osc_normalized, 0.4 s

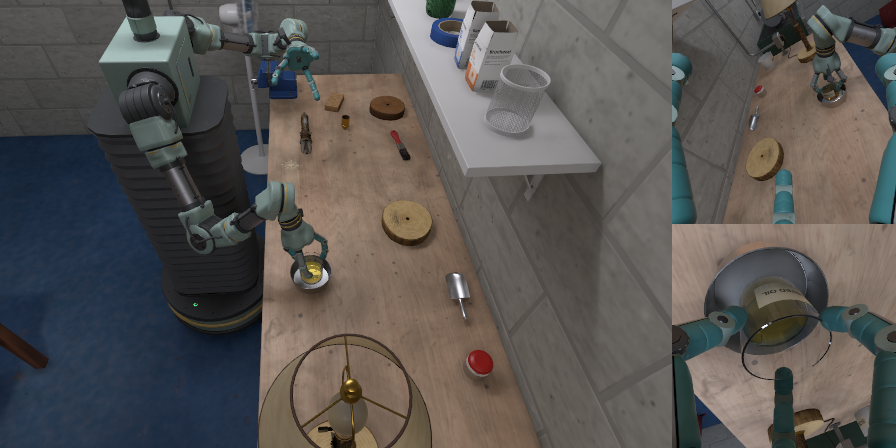R 441 -485 82, 28 -19 -94, 78 -53 34, 66, tips 0 -41 146, 35 20 146, -36 20 146. L 445 -40 395, 9 -99 -13, -100 -8 -3, 142, tips 0 82 147, 71 -41 147, -71 -41 147. Camera 432 -1127 1005, 8 64 -76, 100 -9 3

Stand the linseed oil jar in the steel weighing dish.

[-0.004, -0.001, -0.044, 0.000, 0.000, 0.000, 0.28, 0.000, 0.000, 0.000, 0.000, 0.000, 0.000, 0.000, 0.000, 0.000, 0.000, 0.000, 0.000, 0.000, 0.000, 0.000, -1.00, 0.000, 0.000, 0.000, 0.000, 0.000, 0.000, 0.000, 0.000, 0.000]
